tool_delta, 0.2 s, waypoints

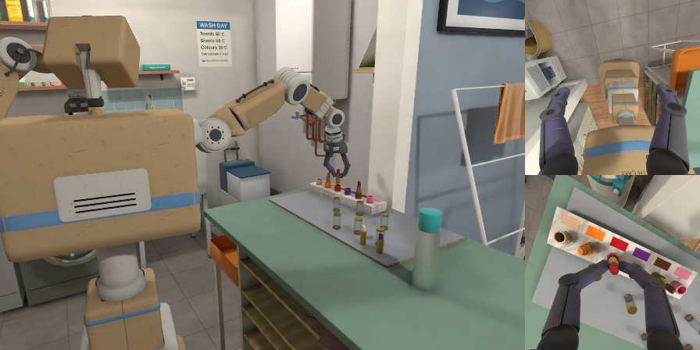R 280 392 1359, 15 97 21, 81 0 -58, 10, tips 0 -12 145, 0 15 146. L -610 216 1229, 0 100 0, 93 0 36, 126, tips 0 75 146, 0 -74 147. Base. Camera 501, -1 27 96, 100 2 0

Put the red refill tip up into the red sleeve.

R498500504500500500490t500520489i500470484 L500500500500500500500 B500500500
